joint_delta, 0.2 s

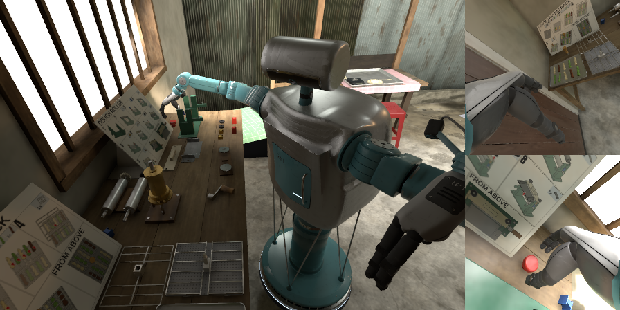R joints 148 108 -114 68 76 -66 -8, 358 -772 63, -1 0 -100, 85 -52 -1, 66, tips 15 6 125, 21 87 126, 3 87 126. L joints -62 82 135 120 105 -108 25, 328 440 306, 0 0 -100, -100 0 0, 96, tips 15 12 123, 21 -106 124, 4 -106 125. Torso joints 187. Base. Camera 631 523 642, -36 -74 -56, -88 47 -6

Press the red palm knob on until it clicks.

R500500494500502506501497t500502500i500498500m501497500 B500500500
